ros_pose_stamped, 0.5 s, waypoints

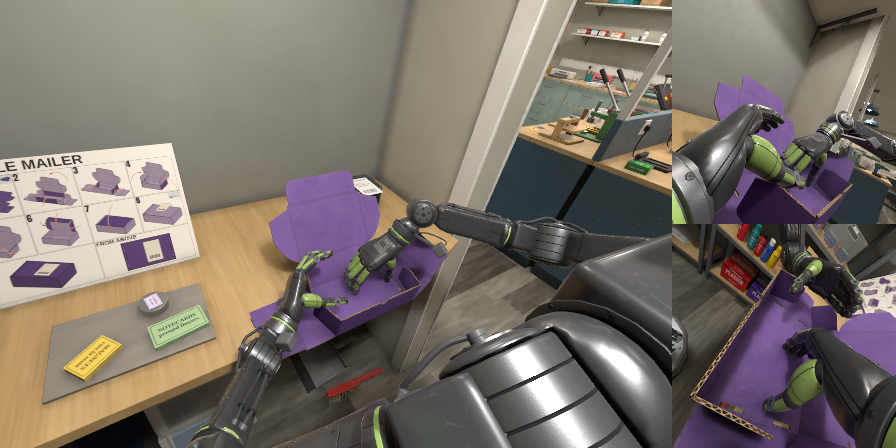R 470 46 876, 6 2 -100, -7 100 1, 87, tips 15 -5 124, 21 96 125, 4 96 125, -13 97 122, -28 98 106. L 445 168 960, 13 -99 -8, -81 -6 -58, 92, tips 16 6 124, 21 -100 125, 4 -100 125, -13 -101 122, -28 -101 104. Base. Camera 8 404 1454, 73 -37 -58, -39 -91 10
right_pose: {position: {x: 0.4699, y: 0.0464, z: 0.8760}, orientation: {x: -0.037, y: 0.999, z: 0.007, w: 0.030}}
right_gripper: {position: 0.0865}
right_thumb: {thumb_x: 0.0154, thumb_y: -0.0054, thumb_z: 0.1240}
right_index: {index_x: 0.0208, index_y: 0.0960, index_z: 0.1253}
right_middle: {middle_x: 0.0042, middle_y: 0.0963, middle_z: 0.1247}
right_ring: {ring_x: -0.0127, ring_y: 0.0973, ring_z: 0.1217}
right_little: {little_x: -0.0279, little_y: 0.0978, little_z: 0.1058}
left_pose: {position: {x: 0.4451, y: 0.1675, z: 0.9601}, orientation: {x: 0.379, y: -0.629, z: 0.623, w: 0.269}}
left_gripper: {position: 0.0919}
left_thumb: {thumb_x: 0.0155, thumb_y: 0.0065, thumb_z: 0.1244}
left_index: {index_x: 0.0210, index_y: -0.1004, index_z: 0.1250}
left_middle: {middle_x: 0.0041, middle_y: -0.1005, middle_z: 0.1254}
left_ring: {ring_x: -0.0126, ring_y: -0.1012, ring_z: 0.1217}
left_little: {little_x: -0.0277, little_y: -0.1009, little_z: 0.1042}
base: {forward: 0.0000, left: 0.0000, turn_left: 0.000}

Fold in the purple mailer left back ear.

right_pose: {position: {x: 0.4689, y: 0.0438, z: 0.8645}, orientation: {x: -0.038, y: 0.999, z: 0.006, w: 0.027}}
right_gripper: {position: 0.0835}
right_thumb: {thumb_x: 0.0146, thumb_y: -0.0023, thumb_z: 0.1246}
right_index: {index_x: 0.0214, index_y: 0.0958, index_z: 0.1255}
right_middle: {middle_x: 0.0042, middle_y: 0.0969, middle_z: 0.1249}
right_ring: {ring_x: -0.0126, ring_y: 0.0969, ring_z: 0.1214}
right_little: {little_x: -0.0277, little_y: 0.0976, little_z: 0.1060}
left_pose: {position: {x: 0.4746, y: 0.1724, z: 0.9682}, orientation: {x: 0.465, y: -0.566, z: 0.569, w: 0.374}}
left_gripper: {position: 0.0924}
left_thumb: {thumb_x: 0.0147, thumb_y: 0.0068, thumb_z: 0.1240}
left_index: {index_x: 0.0209, index_y: -0.1008, index_z: 0.1252}
left_middle: {middle_x: 0.0041, middle_y: -0.1006, middle_z: 0.1254}
left_ring: {ring_x: -0.0126, ring_y: -0.1014, ring_z: 0.1219}
left_little: {little_x: -0.0277, little_y: -0.1011, little_z: 0.1041}
base: {forward: -0.0001, left: -0.0001, turn_left: 0.000}
